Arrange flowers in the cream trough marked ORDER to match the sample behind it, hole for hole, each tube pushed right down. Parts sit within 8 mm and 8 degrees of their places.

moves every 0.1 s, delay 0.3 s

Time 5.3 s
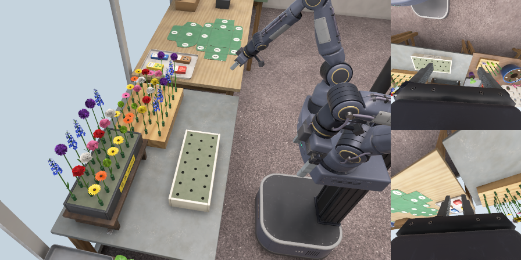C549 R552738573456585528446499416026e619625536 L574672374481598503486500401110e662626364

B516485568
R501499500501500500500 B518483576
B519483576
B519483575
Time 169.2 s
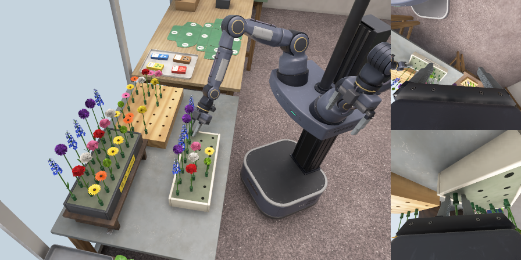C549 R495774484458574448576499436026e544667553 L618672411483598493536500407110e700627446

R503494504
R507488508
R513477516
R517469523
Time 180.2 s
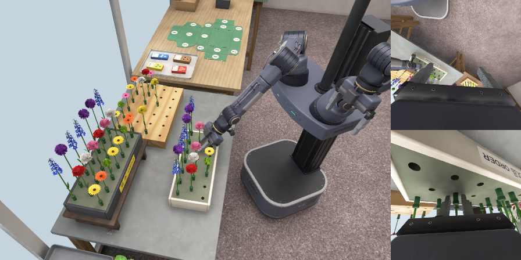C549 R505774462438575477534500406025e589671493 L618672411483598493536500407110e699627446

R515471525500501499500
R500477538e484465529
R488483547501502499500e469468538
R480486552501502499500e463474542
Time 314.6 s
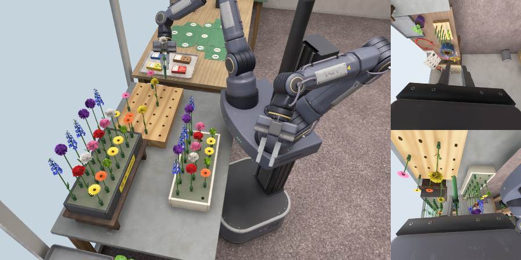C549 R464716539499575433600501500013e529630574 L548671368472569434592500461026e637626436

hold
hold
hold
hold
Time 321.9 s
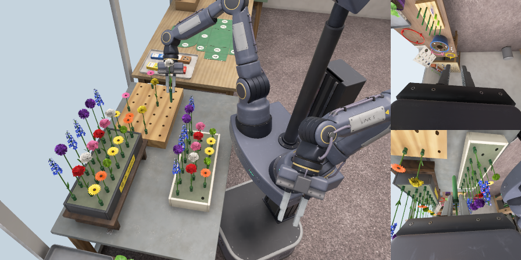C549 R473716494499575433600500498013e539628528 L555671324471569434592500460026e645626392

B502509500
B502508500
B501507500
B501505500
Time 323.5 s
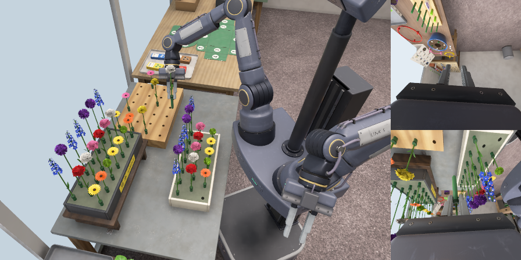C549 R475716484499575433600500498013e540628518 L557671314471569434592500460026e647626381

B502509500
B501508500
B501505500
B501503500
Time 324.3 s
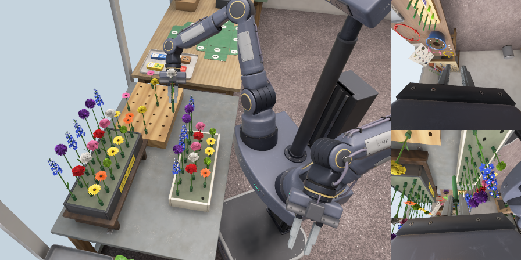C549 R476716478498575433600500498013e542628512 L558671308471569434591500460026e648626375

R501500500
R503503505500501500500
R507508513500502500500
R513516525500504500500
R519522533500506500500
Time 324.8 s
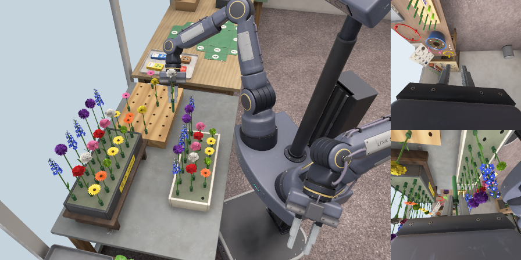C549 R476716479498575433600500498013e542628512 L558671308471569434591500460026e648626375

R528528535500508500500
R535531530500509500500
R542532519500509500500
R547532506500510500500
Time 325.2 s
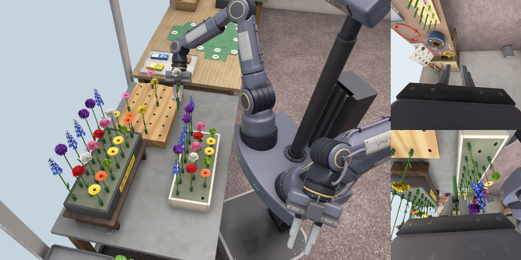C549 R482723490494575434600500491013e544629514 L558671308471569434591500460026e648626375

R545529488500511500500
R542529475501512500500
R528528463501514500500
R515527458500517500500
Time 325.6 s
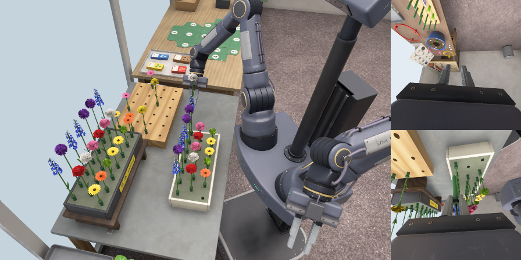C549 R499736496485574435597500478013e549629516 L558671308471569434592500460026e648626375

R501526461500517499500
R494526471500515499500e507532536
R493523482500510499500e506535535
R497518492500505500500e505529527
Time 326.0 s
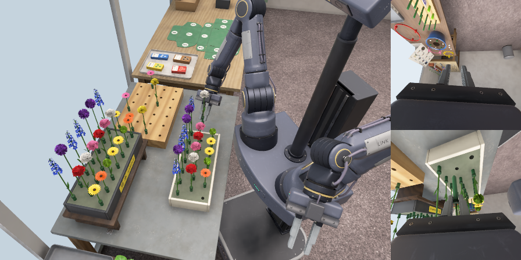C549 R509748480471574439590501457013e552630517 L558671308471569434592500460026e648626375

R499510498
hold
hold
hold
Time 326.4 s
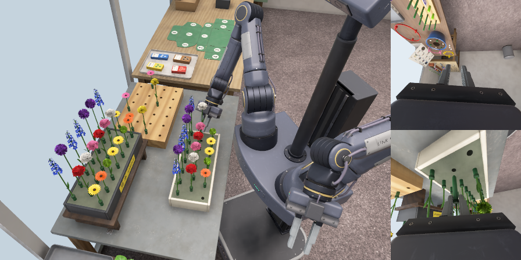C549 R507757474464574443585500447013e554643530 L558671308471569434591500460026e648626375

hold
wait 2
R501503500500500499500
R502507501500500498500
R501514501
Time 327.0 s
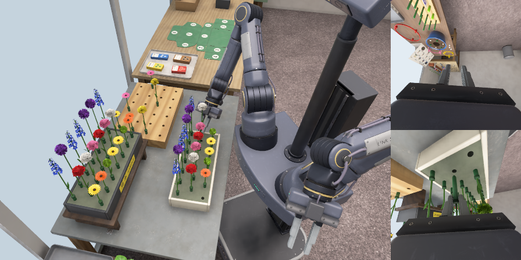C549 R507757474464574443585500447013e554644531 L558671308471569434591500460026e648626375

R500519500
R501524499
R501526500e506538522
R500524500
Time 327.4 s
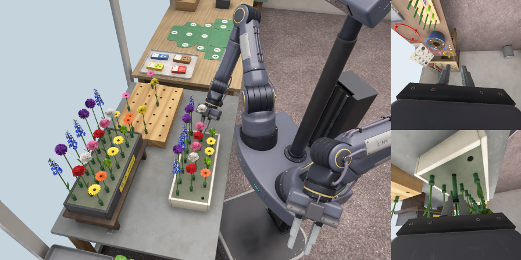C549 R507761475466575443585498447013e553647533 L558671308471569434591500460026e648626375

R500520500
R500513499
R500507499501501500512
hold
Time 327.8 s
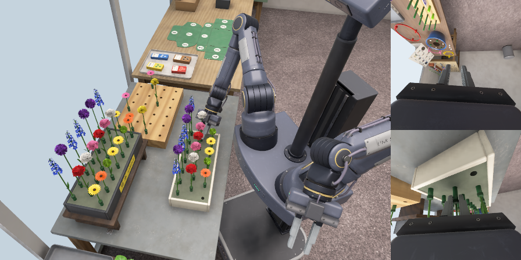C549 R507772475465575443585499447013e555664543 L558671308471569434591500460026e648626375

R501500500500500500500
hold
hold
hold
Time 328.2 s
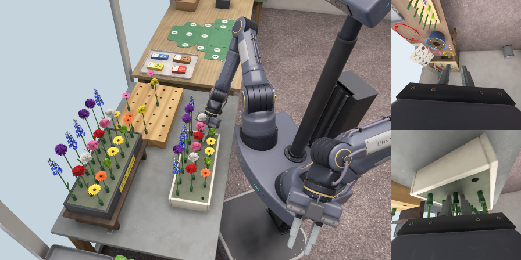C549 R507774474465575444584499446025e555667544 L558671308471569434591500460026e648626375

R503494504
R506486510
R512475519
R514467524500501499500
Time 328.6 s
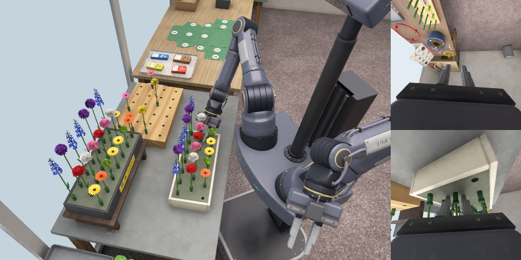C549 R507774475465575443584499446025e555666544 L558671308471569434591500460026e648626375

R508468528501505495500
R497475528501510490500
R486485525501514486500
R480490523501517484500
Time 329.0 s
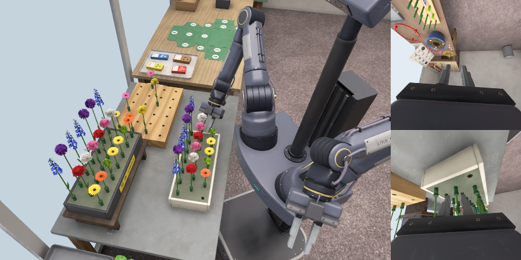C549 R512763483466575444584498445025e559651537 L558671308471569434592500460026e648626375

R477493520501518484500
R477495518500518485500
R477496515500518486500
R477496514500519486500
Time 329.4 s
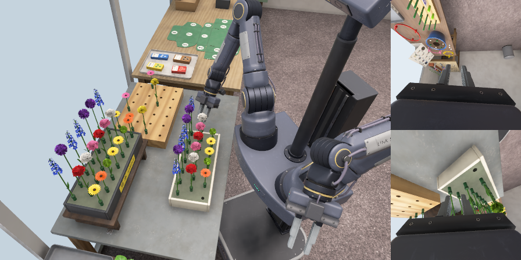C549 R506757493471583452569483429025e551636523 L558671308471569434591500460026e648626375

R476497512499519487500
R475497511499519487500
R474498510499520487500
R472498508499521487500
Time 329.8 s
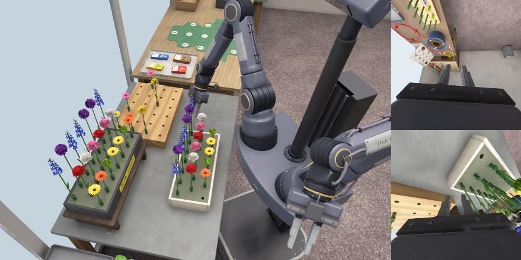C549 R497755500477588458544471415025e542632517 L558671308471569434591500460026e648626375

R471499507499521487500
R471499506498522487500
R469499505498523487500
R468499504498524487500
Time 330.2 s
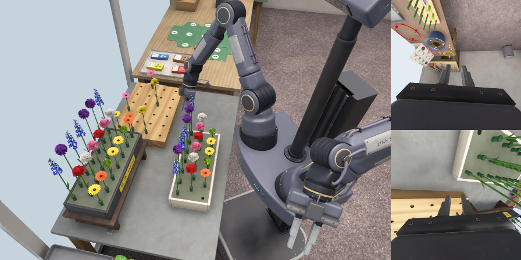C549 R486755504482591463513464407025e534633514 L558671308471569434591500460026e648626375

R465499502498525486500
R465500501497526486500
R463501500496528485500
R462501500496529484500
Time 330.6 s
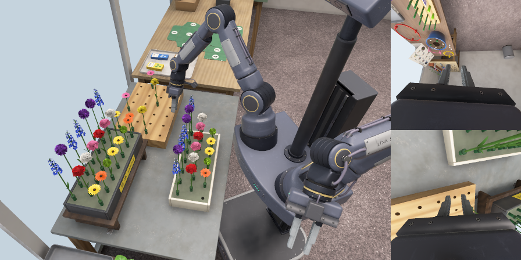C549 R473755506487593465476463410025e524636511 L558671308471569434591500460026e648626375

R461501499495530484500
R460501498494531483500
R461502497492531484500
R460502496491532484500
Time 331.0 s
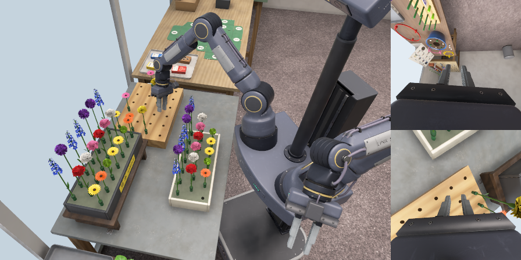C549 R457755507494593463436468430025e512643507 L558671308471569434591500460026e648626375

R461503495490532485500
R462503494489532485500
R465505493489530487500
R468507492489527489500
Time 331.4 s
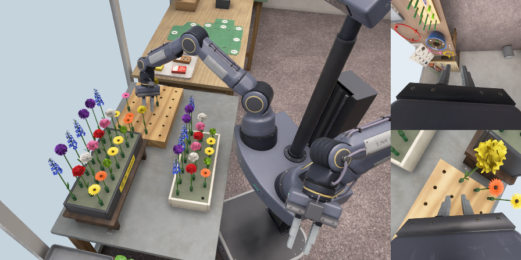C549 R440756506498589454407482469025e500655504 L558671308471569434591500460026e648626375

R476509490491519493500
R487509491495510497500
R495505494498505499500
R499501497
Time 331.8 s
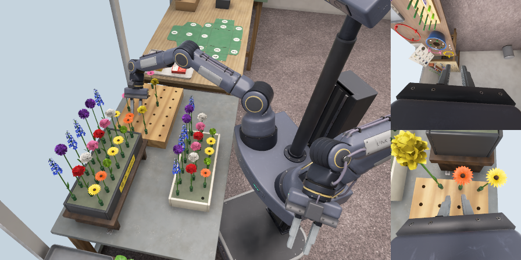C549 R426759503493582443401498510025e492672505 L557671308471569434591500460026e648626375

hold
hold
hold
hold
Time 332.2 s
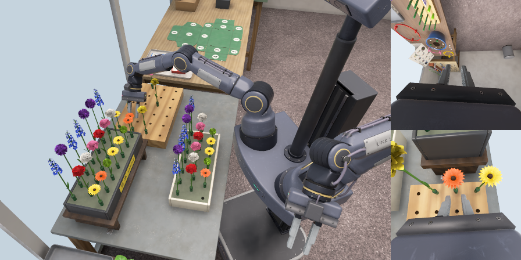C549 R424761501490580441401500516025e491677505 L558671308471569434591500460026e648626375

hold
hold
R501498500
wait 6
R500510493
R499521486
R498529479
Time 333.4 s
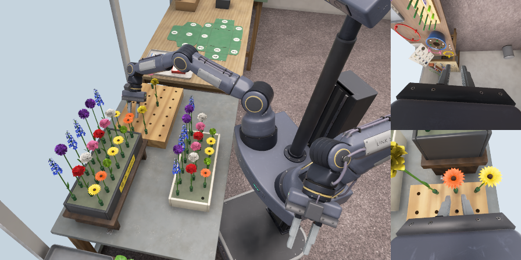C549 R424761501490580441401500516025e491676505 L558671308471569434591500460026e648626375

R497527479500500500490
R499521484
R499511491
hold
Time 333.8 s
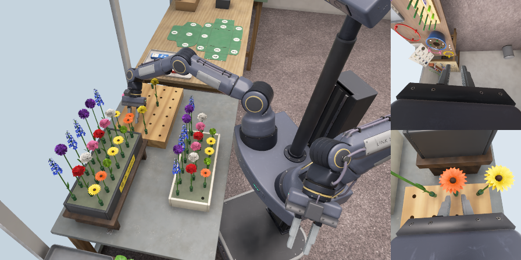C549 R423769496490580441401500516025e489680503 L558671308471569434591500460026e648626375

R501500498
hold
hold
hold
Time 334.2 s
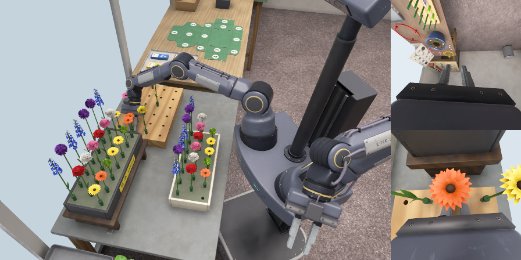C549 R422775491491580441401500516015e487684501 L557671308471569434591500460026e648626375

hold
R501499500500500500497
hold
R501498500
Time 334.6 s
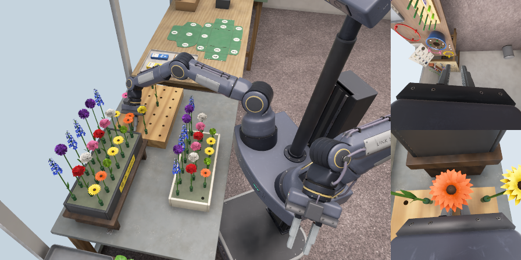C549 R422775491490580441401500516015e487684501 L558671308471569434591500460026e648626375

R501498500
hold
hold
hold
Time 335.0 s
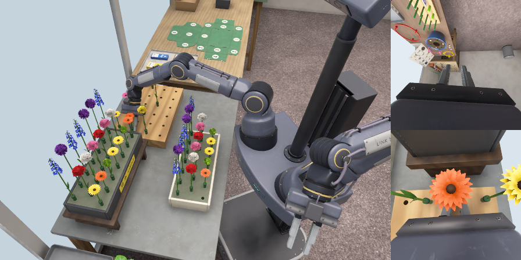C549 R422775491491580441401500516014e487684501 L557671308471569434591500460026e648626375

R501492499
R501483499
R501472500
R501467500
R501470500
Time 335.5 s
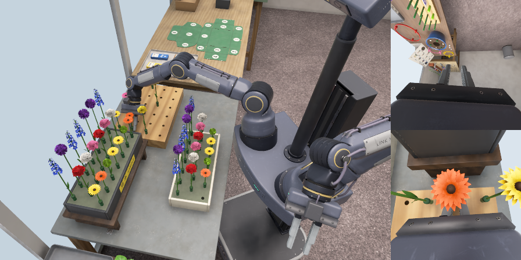C549 R422773491491580440401500516013e487683501 L557671308471569434591500460026e648626375

R502477500
R502487500
hold
hold
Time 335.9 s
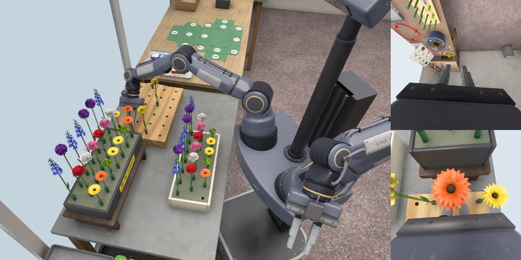C549 R422762491490580441401500516013e489674501 L558671308471569434592500460026e648626375

R502493501
R505485503
R514477512500499500500
R525473521500498500500
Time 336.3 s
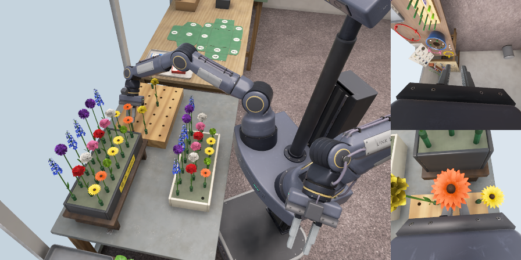C549 R422760491491580441401500516013e490672501 L557671308471569434591500460026e648626375

R538476526500497500500
R547482524500497501500
R554488518500497500500
R556491512500497500500
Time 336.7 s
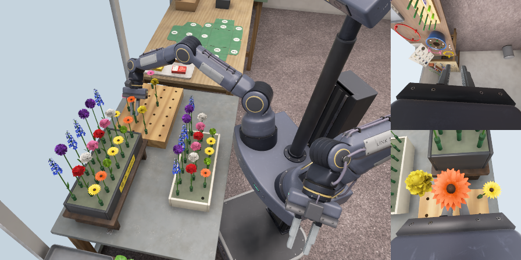C549 R429751497491580441401500515013e494665503 L558671308471569434591500460026e648626375

R559494507500496500500
R558496503500496500500
R558498500500496499500
R560500499500496499500
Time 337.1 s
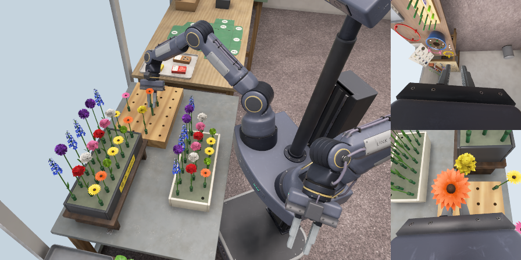C549 R454746504494580440400499510013e507648508 L558671308471569434592500460026e648626375

R559501497500496499500
R559502495500496500500
R557502492500496500500
R558503489500496500500
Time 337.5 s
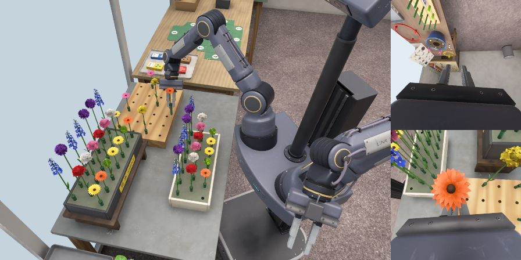C549 R474746504497580440400500505013e515641508 L558671308471569434592500460026e648626375

R556504484500496499500
R554505479500496499500
R549506472500496500500
R544507466500496500500
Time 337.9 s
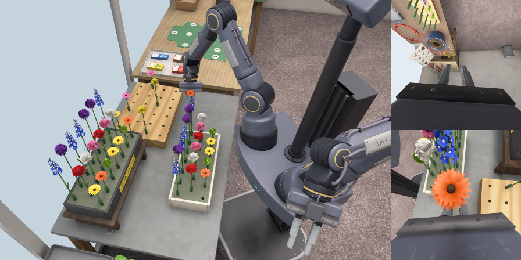C549 R498747500500580440400499500013e524634508 L558671308471569434592500460026e648626375

R537511462500496499500
R528515464500496499500
R516516475
R508515487500498500500
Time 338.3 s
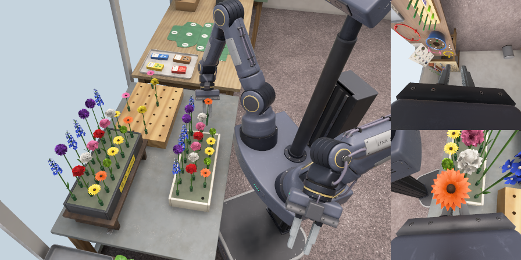C549 R517750488503580440400499495013e530629506 L558671308471569434592500460026e648626375

R502509497
R501503499
hold
hold
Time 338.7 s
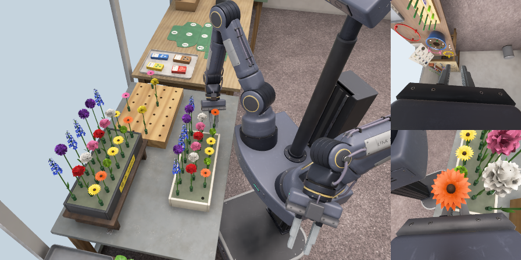C549 R523757479505580440400500491013e528632508 L558671308471569434591500460026e648626375

hold
hold
R499500500
hold
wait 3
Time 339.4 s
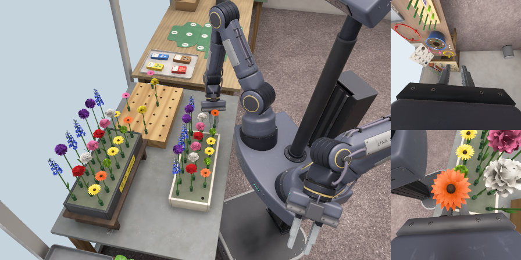C549 R523757479505580440400500491013e527633509 L558671308471569434591500460026e648626375

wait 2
R501503500499500500500
R501507500
R500509500
R500508500
R500511499
R500514500
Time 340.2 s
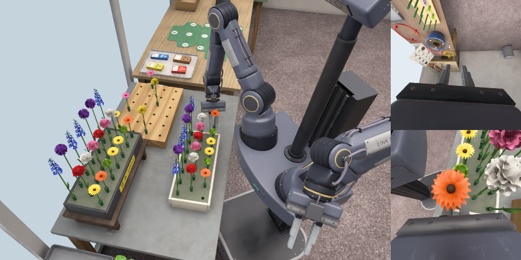C549 R523759479506579439400500491013e525635510 L558671308471569434591500460026e648626375

R500511500
hold
R501500499500500500500
hold
